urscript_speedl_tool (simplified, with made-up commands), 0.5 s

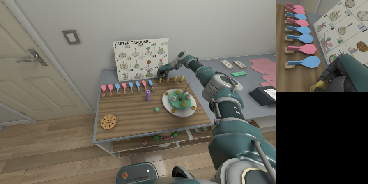R 174 558 565, -9 98 -17, -88 0 48, 2, tips 15 33 125, 16 57 126, 6 44 73, -10 40 64, -21 39 58. Base. Camera 620, 0 79 62, 100 0 0

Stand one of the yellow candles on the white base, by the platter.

speedl(in_tool([0.028, -0.015, -0.055, 0.00, 0.00, 0.00]), a=5)
rq_move(255)
set_thumb([0.000, 0.002, -0.001])
set_index([0.000, 0.000, 0.000])
set_middle([0.000, 0.000, -0.006])
set_ring([0.000, 0.000, -0.008])
set_little([-0.001, 0.001, -0.005])
set_base([0.000, 0.000, 0.000])
